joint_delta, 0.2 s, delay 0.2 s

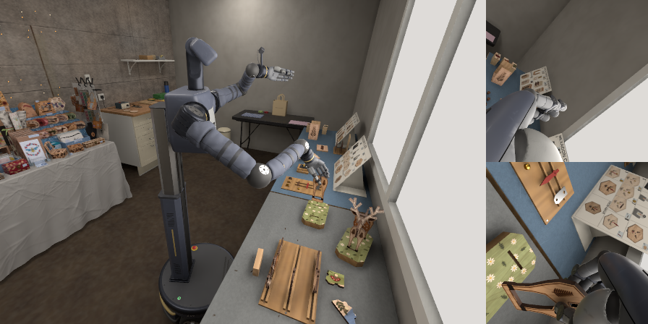R joints 57 18 -64 81 29 -68 -23, 661 -72 193, 45 -47 -76, 45 85 -27, 0, tips 18 43 122, 22 59 124, 5 57 121, -12 65 122, -28 67 109. L joints 100 63 -60 135 34 -104 153, 514 292 669, 96 -25 -14, -25 -97 0, 96, tips 15 12 123, 21 -106 124, 4 -106 125, -13 -107 122, -28 -104 102. Torso joints 864. Base. Camera 300 -1036 744, -2 90 -43, 100 4 3

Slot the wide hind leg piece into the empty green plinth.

R528415479344585589340499t501518491i499490496m500492496l500501500 L501499500500500499500500 B500500500
